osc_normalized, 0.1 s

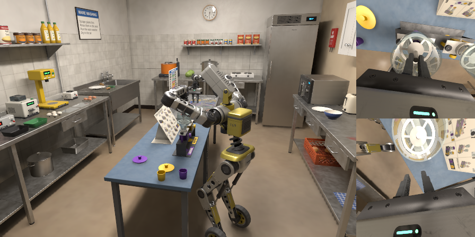R 440 -130 352, 0 0 -100, 96 27 0, 30. L 340 140 311, 0 0 -100, 39 -92 0, 13. Base. Camera -827 1453 875, 65 -69 -32, -73 -68 -2

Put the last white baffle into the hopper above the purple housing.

[0.000, 0.000, 0.000, 0.000, 0.000, 0.000, 0.46, 0.000, 0.000, 0.005, 0.000, 0.000, 0.000, 1.00, 0.000, 0.000, 0.000]
